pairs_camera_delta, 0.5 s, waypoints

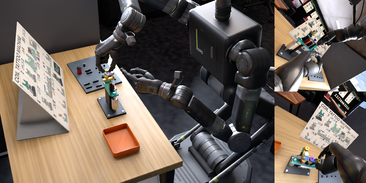R -116 -84 1367, 0 79 61, -99 7 -10, 5, tips 16 33 124, 16 62 124, 6 44 68, -10 40 60, -22 40 54. L -4 -91 1443, -42 -66 62, 90 -25 35, 0, tips 33 -78 95, 28 -110 121, 6 -40 64, -10 -38 59, -22 -38 54. Base. Camera 1798, 0 -78 -62

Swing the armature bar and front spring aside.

R: position x=+1 y=+1 z=-2 rotation rx=+0.6 ry=+30.5 rz=+24.4 grip=-5 thumb thumb_x=-1 thumb_y=+4 thumb_z=-1 index index_x=+0 index_y=-6 index_z=+0 middle middle_x=+0 middle_y=-1 middle_z=+4 ring ring_x=+0 ring_y=+0 ring_z=+5 little little_x=+1 little_y=-1 little_z=+5 | L: position x=+0 y=+1 z=+0 rotation rx=+0.1 ry=+0.0 rz=+0.0 thumb thumb_x=+0 thumb_y=+0 thumb_z=+1 middle middle_x=+0 middle_y=+0 middle_z=+0 ring ring_x=+0 ring_y=+1 ring_z=+0 little little_x=+0 little_y=+0 little_z=+0 | base forward=+0 left=+0 turn_left=+0.0
